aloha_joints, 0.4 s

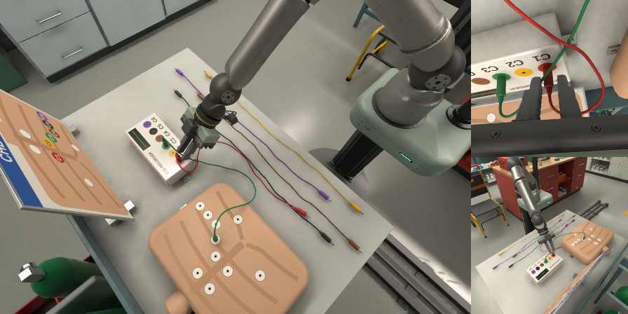R joints 56 47 29 99 -4 3 -26, 628 -321 86, 64 -9 -76, 18 98 4, 18. Torso joints 533. Camera 766 24 741, -32 -32 -89, -74 67 2
[0.969, 0.818, 0.514, 1.730, -0.071, 0.046, -0.449, 0.16, 0.533]

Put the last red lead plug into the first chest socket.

[1.236, 0.798, 0.805, 1.799, 0.054, 0.263, -0.388, 0.24, 0.533]
